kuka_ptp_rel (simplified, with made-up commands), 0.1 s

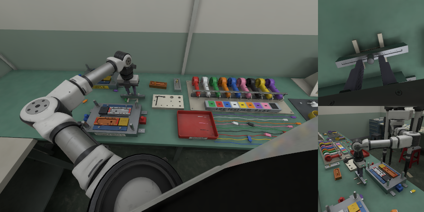R joints -40 93 92 93 87 88 -27, 784 -63 62, 0 0 -100, -44 -90 0, 30. Torso joints 600. Base. Head -22 52. Camera 240 -28 585, 57 -23 -79, -38 -93 0

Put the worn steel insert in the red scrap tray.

PTP_REL {A1 -1.64, A2 0.54, A3 -0.84, A4 1.98, A5 -0.54, A6 0.56, A7 7.56}
GRIP(56.4)
